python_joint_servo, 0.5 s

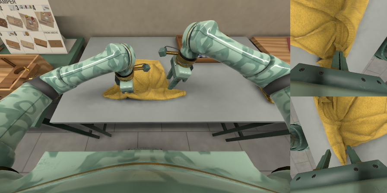R joints 79 38 -67 114 120 -116 21, 456 -117 907, 0 19 -98, 100 -1 0, 51. L joints 72 25 -69 115 113 -135 46, 438 74 865, 9 -1 -100, -99 -10 -9, 1. Torso joints 254. Base. Head 0 60. Camera 168 0 1271, 50 0 -87, 0 -100 0
right.servo_j([1.382, 0.664, -1.170, 1.995, 2.086, -2.023, 0.362])
right.gripper.move(0.051)
left.servo_j([1.257, 0.430, -1.203, 2.006, 1.979, -2.354, 0.808])
left.gripper.move(0.001)
torso.move(0.254)
base.move(0.000, 0.000, 0.000)
head.move(-0.001, 1.052)

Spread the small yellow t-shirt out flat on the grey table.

right.servo_j([1.383, 0.664, -1.170, 1.995, 2.087, -2.023, 0.363])
left.servo_j([1.154, 0.424, -1.178, 1.997, 1.879, -2.353, 0.763])
left.gripper.move(0.036)
